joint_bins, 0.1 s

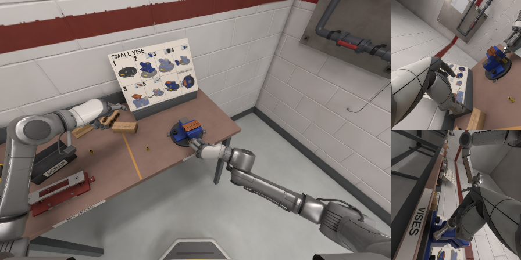R joints 18 33 -56 92 -11 26 -24, 564 7 70, 79 58 -17, -50 79 35, 0, tips 22 47 87, 19 49 133, 7 47 80, -11 44 72. L joints 5 36 16 116 -110 63 137, 561 298 224, 54 -13 -83, -57 67 -47, 55, tips 11 -2 134, 17 -100 135, 6 -47 80, -11 -43 71. Torso joints 729. Base. Camera 131 1 661, 65 -1 -76, -1 -100 0

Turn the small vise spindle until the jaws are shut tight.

128 129 128 129 128 128 129 0 128 128 128 128 129 129 128 128 128 128 128 128 128 128 128 128 128 128 128 136 128 128 128 128 128 128 128 128 128 128 128 128 128 128 128 128
